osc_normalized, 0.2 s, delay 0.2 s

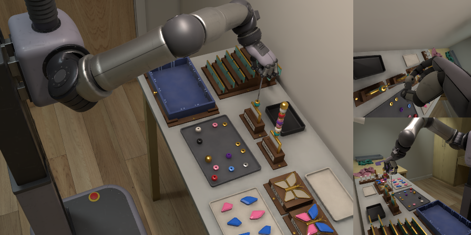R 585 -169 220, 0 0 -100, 43 -90 0, 6, tips 15 26 90, 15 50 91, 6 38 53, -8 36 47. Base. Camera -2 -937 1088, 26 61 -75, 92 -39 0

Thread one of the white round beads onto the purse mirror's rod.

[-0.003, -0.001, -0.031, 0.000, 0.000, 0.000, 1.00, 0.000, 0.000, 0.000, 0.000, 0.000, 0.000, 0.000, 0.000, 0.000, 0.000, 0.000, 0.000, 0.000, 0.000, 0.000]
